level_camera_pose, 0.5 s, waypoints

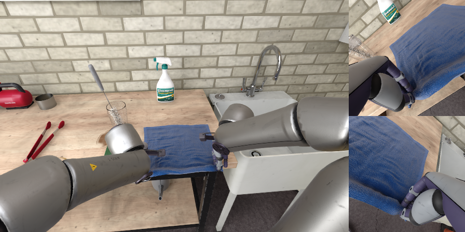R 162 527 420, 2 95 -30, 6 30 95, 1, tips 15 43 137, 23 60 138, 5 61 138, -12 54 134. L -112 525 401, 1 99 -10, 8 -10 -99, 0, tips 17 -41 137, 23 -58 138, 5 -56 138, -12 -53 134. Camera 560, 0 58 81, 100 0 0
R541632355502595470506530595001t500500500i500500500m500500500r500500500 L472631350501599490508490401000t500500500i500500500m500500500r500500500

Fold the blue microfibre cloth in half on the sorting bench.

R541619365502595470507530595000t504529487i498484493m500490495 L472619360501599490508490401000t503471488i499516493m500508496r499500500
